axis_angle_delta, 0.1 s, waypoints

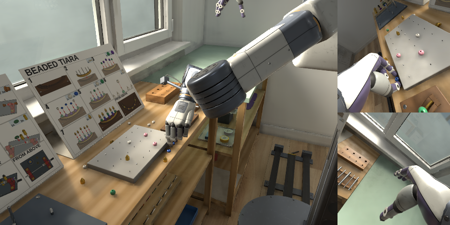R 431 -281 356, 0 0 -100, 100 0 0, 96, tips 15 -12 123, 21 106 124, 4 106 125, -13 107 122, -28 104 102. L 431 313 15, 5 4 -100, 2 -100 -4, 7, tips 15 -31 124, 16 -63 125, 7 -44 71, -10 -41 62, -21 -40 56. Base. Camera 113 969 475, 41 -80 -44, -89 -45 -1

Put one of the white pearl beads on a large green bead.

right position: 0.0 0.1 0.0
left position: 0.0 0.0 1.1; gripper: 0.7; thumb: 0.0 0.0 0.0; index: 0.0 0.0 0.0; middle: 0.0 0.0 0.0; ring: 0.0 0.0 0.0; little: 0.0 0.0 0.0
base: 0.0 -0.1 0.0
